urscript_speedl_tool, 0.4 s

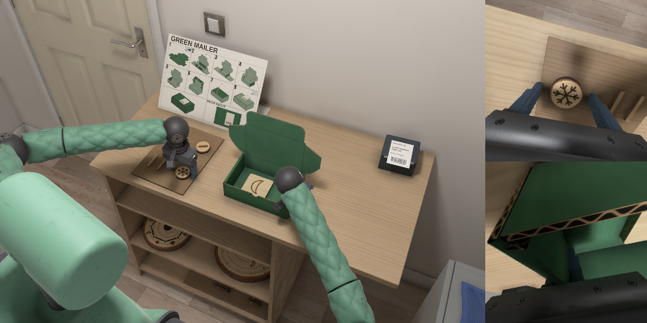R 170 1266 994, 24 84 48, -90 1 43, 9. L -234 1269 1087, 0 100 1, -90 0 43, 83. Base. Camera 2172, -1 75 67, 100 2 0

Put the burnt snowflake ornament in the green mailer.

speedl(in_tool([0.000, 0.000, 0.000, 0.00, 0.00, 0.00]), a=5) # right
rq_move(255) # right
speedl(in_tool([0.000, 0.001, 0.000, 0.00, 0.00, 0.00]), a=5) # left
rq_move(218) # left
set_base([0.000, 0.000, 0.000])
